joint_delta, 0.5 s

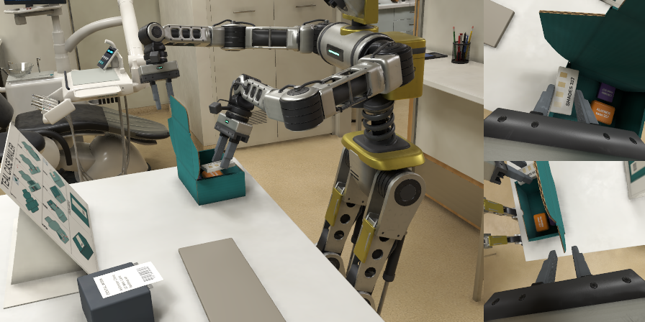R joints 92 26 -80 52 103 -95 -70, 578 -165 1070, -7 31 -95, 99 14 -3, 29. L joints 80 26 -91 109 53 -93 99, 464 75 962, 43 12 -89, 26 -96 0, 39. Torso joints 455. Base. Camera 700 1446 1502, -19 -91 -36, -97 23 -5

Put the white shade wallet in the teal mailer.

R499501500501500500500500 L444424453399428593450495 B500500500
